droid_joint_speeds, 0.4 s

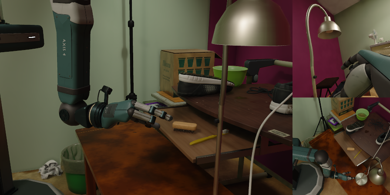R joints 8 79 106 -97 52, 639 -46 700, 87 35 -35, 49 -70 51, 53, tips 15 0 124, 15 93 125, 6 44 74. Torso joints 550. Camera 799 -620 915, -31 92 -25, 95 32 0

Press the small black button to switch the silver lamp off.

done
